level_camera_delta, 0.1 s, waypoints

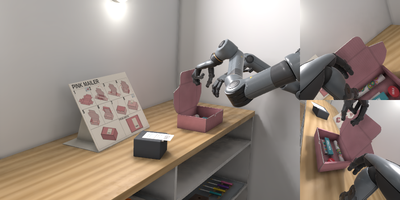R 413 427 2060, -7 100 -1, -98 -7 -21, 60, tips 17 11 124, 27 87 125, 6 87 125, -16 88 121. L 271 339 1900, -8 100 5, 84 9 -53, 35, tips 17 -21 124, 26 -72 125, 6 -73 124, -13 -40 67. Base. Camera 1406, 0 22 98, 100 -2 0

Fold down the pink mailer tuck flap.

R478504483500473501481t500507500i499490500m500488500r501489500 L478450499500500501494t500496500i500502500m500502500r500500500 B500500500
